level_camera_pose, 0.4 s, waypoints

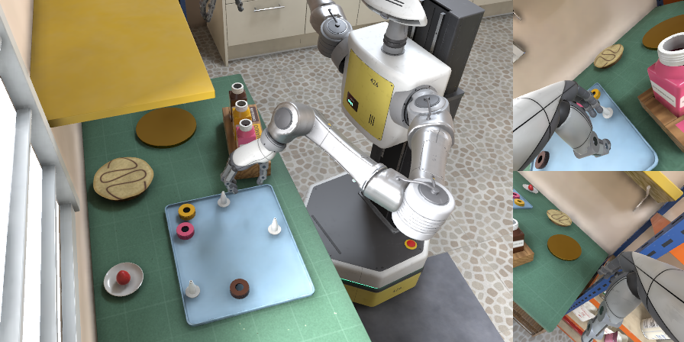R -106 751 1461, 0 100 0, -90 0 -44, 104, tips 9 -10 133, 25 112 135, 7 113 135, -11 113 131. L -29 906 857, 0 100 0, 99 0 15, 51, tips 13 -17 134, 25 -84 135, 7 -84 135, -11 -84 131. Base. Camera 1815, 0 71 70, 100 0 0
R474688615500600500410500456104t500500500i500500500m500500500r500500500 L493726464500600500599500515051t500500500i500500500m500500500r500500500 B500500500

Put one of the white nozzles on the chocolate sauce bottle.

L487729463500600499599500516030t501489499i500507500m500505499r500503500
